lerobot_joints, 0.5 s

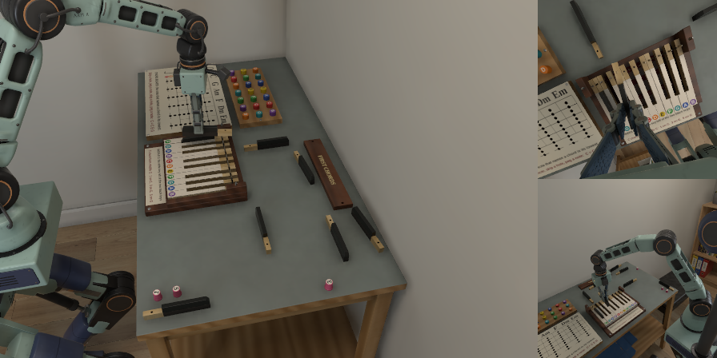R joints -32 30 -1 87 1 65 39, 479 273 127, -3 -1 -100, -16 -99 1, 11. Torso joints 222. Base. Camera 458 -790 839, 15 74 -66, 98 -21 -1
{"j1.pos": -31.7, "j2.pos": 29.5, "j3.pos": -1.0, "j4.pos": 87.1, "j5.pos": 1.3, "j6.pos": 65.4, "j7.pos": 39.3, "grip.pos": 8, "t1.pos": 222.1, "forward.pos": 0.0, "left.pos": 0.0, "turn_left.pos": 0.0}

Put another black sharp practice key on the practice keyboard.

{"j1.pos": -32.9, "j2.pos": 32.4, "j3.pos": 1.6, "j4.pos": 87.7, "j5.pos": 0.5, "j6.pos": 61.4, "j7.pos": 34.0, "grip.pos": 0, "t1.pos": 222.1, "forward.pos": 0.0, "left.pos": 0.1, "turn_left.pos": 0.0}
